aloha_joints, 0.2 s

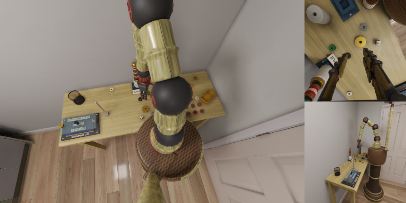R joints 34 14 30 124 5 13 -59, 342 -199 209, 0 2 -100, -34 94 2, 43. Torso joints 548. Camera 14 140 1071, 26 -34 -90, -79 -62 0
[0.587, 0.242, 0.520, 2.158, 0.091, 0.230, -1.025, 0.33, 0.548]

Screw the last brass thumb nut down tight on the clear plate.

[0.727, 0.277, 0.505, 2.102, 0.038, 0.272, -1.139, 0.33, 0.548]
